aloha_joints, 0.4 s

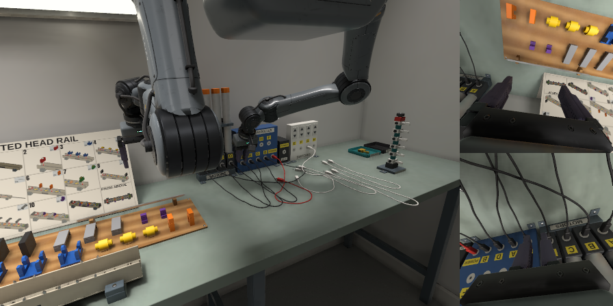R joints 20 30 -62 97 -21 -67 88, 436 -106 95, 43 -2 -90, 6 100 0, 20. L joints -26 0 0 131 34 -91 -33, 315 290 203, 25 0 -97, 0 100 0, 94. Torso joints 619. Base. Camera -412 326 428, 87 -39 -31, -42 -91 -5
[-0.458, 0.006, 0.001, 2.293, 0.587, -1.588, -0.581, 1.00, 0.346, 0.525, -1.080, 1.696, -0.361, -1.178, 1.534, 0.21, 0.619, 0.000, 0.000, 0.000]

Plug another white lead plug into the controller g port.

[-0.458, 0.007, 0.000, 2.294, 0.587, -1.588, -0.580, 1.00, 0.238, 0.746, -1.154, 1.864, -0.159, -1.186, 1.612, 0.21, 0.619, 0.000, 0.000, 0.000]
